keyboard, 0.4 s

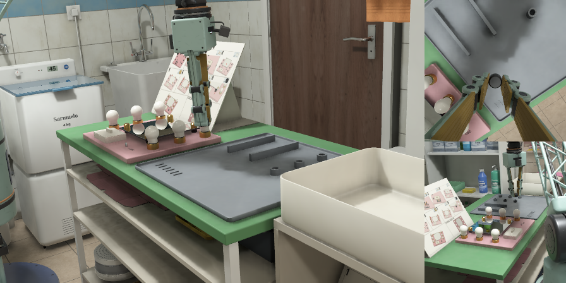R -45 298 1299, 2 100 -1, -21 -1 -98, 28. Base. Camera 430, -2 27 96, 100 7 0

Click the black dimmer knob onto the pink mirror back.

> a80 w50 x10
